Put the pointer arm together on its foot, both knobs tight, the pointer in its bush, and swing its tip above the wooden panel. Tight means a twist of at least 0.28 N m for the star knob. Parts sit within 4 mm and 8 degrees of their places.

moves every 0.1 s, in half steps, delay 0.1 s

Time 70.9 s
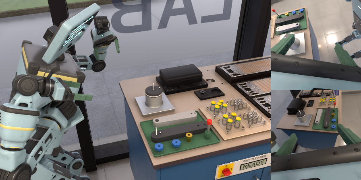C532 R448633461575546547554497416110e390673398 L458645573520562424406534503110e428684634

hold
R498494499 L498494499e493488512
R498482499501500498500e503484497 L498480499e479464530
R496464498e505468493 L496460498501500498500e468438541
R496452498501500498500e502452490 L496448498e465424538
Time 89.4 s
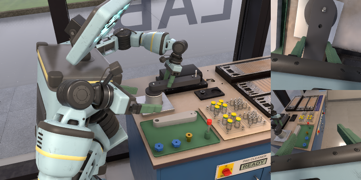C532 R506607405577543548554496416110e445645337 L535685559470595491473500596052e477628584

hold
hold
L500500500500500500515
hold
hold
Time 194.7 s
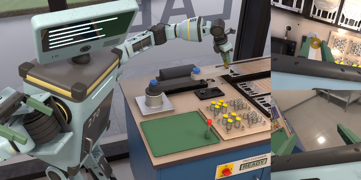C532 R437607379588543479478496403110e347645374 L620663579537592511529500404028e525625588

L511512509
L503510503
hold
hold
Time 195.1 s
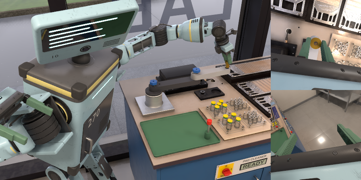C532 R437607379588543479478496403110e347645374 L622665581538592511528500404028e525626587

L500500500
L500502500
hold
L500504500
L500508500
L500510500
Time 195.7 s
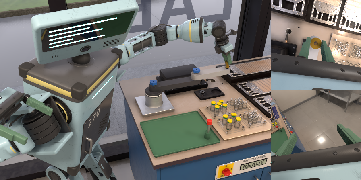C532 R437607379588543479478496403110e347645374 L622666581538592511528500404028e525626587

L500508500
L500504500
L500502500
hold
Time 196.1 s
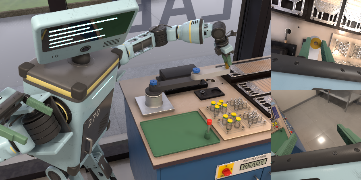C532 R437607379588543479478496403110e347645374 L622668581538592511528500404028e525627588

hold
L500502500
L500508500
L499516502
L499520502
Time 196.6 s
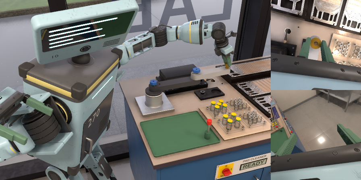C532 R437607379588543479478496403110e347645374 L622669581538592511528500404028e525627588

L500520500
L501514498
L500508500
hold
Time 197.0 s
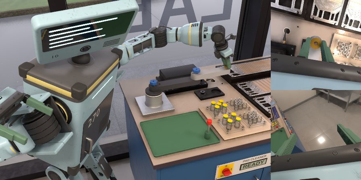C532 R437607379588543479478496403110e347645374 L622673581538592511528500404028e525628588

hold
hold
L500500500499500502520
hold
hold
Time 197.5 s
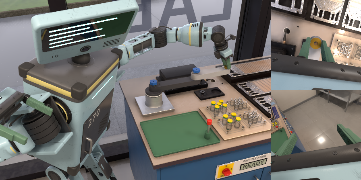C532 R437607379588543479478496403110e347645374 L622673581537592510528500404042e525628588

hold
L496490498
L491470496
L481460477500504500500
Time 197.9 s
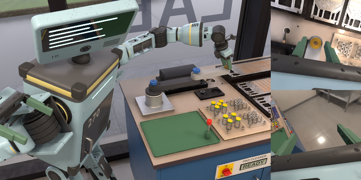C532 R437607379588543479478496403110e347645374 L621671581537592511528500404048e525628588

L468470446500510500500e486484514
L456488417501516503500
L451498402501520503500
L450508395498520504491
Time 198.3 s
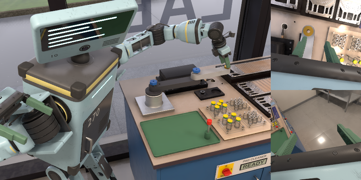C532 R437607379588543479478496403110e346645374 L614666568538592508520500402048e522626591

L449508393498520504500
L447512392499522502500
L446514394499522502500e507496492
L447514396499522502500e512492487
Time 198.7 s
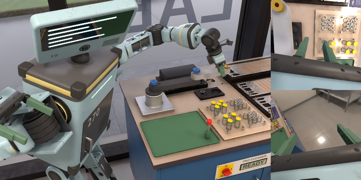C532 R437607379588543479478496403110e346645374 L603668545537593502504501400039e522626591

L450516395499522502500
L448518395499520502500
L448518395497520501500
L449518397497522501500
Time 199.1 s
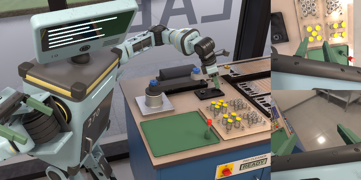C532 R437607379588543479478496403110e346645374 L591671522537593496489501401039e527626585

L449518397500522500500e529492460
L449520397500522500500
L451520398498520499500
L454528406498520499500
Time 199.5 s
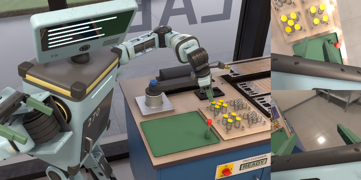C532 R437607379588543479478496403110e346645374 L581675500536593490473500404039e534625575

L464528418498518499500
L478530442498514499500
L496534466498510499500
L505530487500506500500
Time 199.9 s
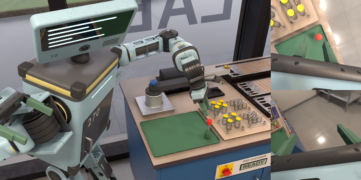C532 R437607379588543479478496403110e346645374 L574682484535592485461500408039e538628567

Le502498496
hold
hold
hold
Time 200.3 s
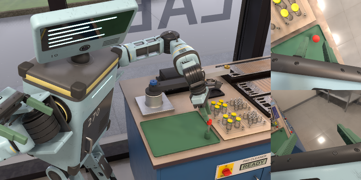C532 R437607379588543479478496403110e346645374 L575684483535592485460500408039e539628566

L501504498
L503508499
L505510498
L505510498
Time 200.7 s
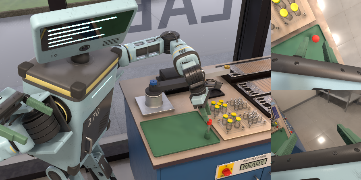C532 R437607379588543479478496403110e346645374 L575685483535592485460500408039e539628566

L503510499
L503510499
L504510500
L505510498
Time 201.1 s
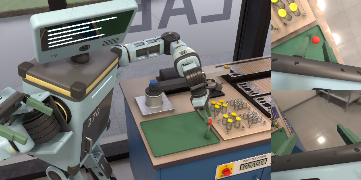C532 R437607379588543479478496403110e346645374 L576688482535592485460500408039e539630565

L503510497
L503510499
L503510499
L505510498
